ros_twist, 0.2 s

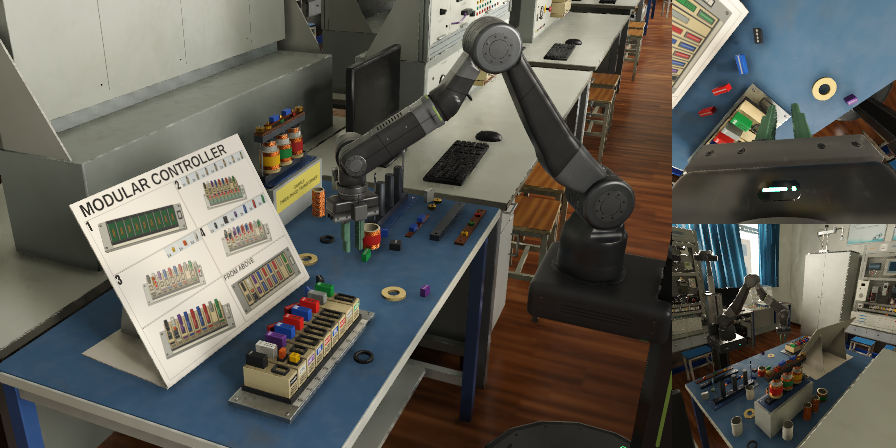R 557 233 145, -2 2 -100, -63 -78 0, 21. Base. Camera -96 1613 886, 41 -81 -41, -89 -45 -1

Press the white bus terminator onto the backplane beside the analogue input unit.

twist: {linear: {x: 0.020, y: -0.269, z: 0.004}, angular: {x: 0.02, y: 0.00, z: -0.49}}
gripper: {position: 0.021}
cmd_vel: {linear: {x: 0.000, y: 0.000}, angular: {z: 0.00}}
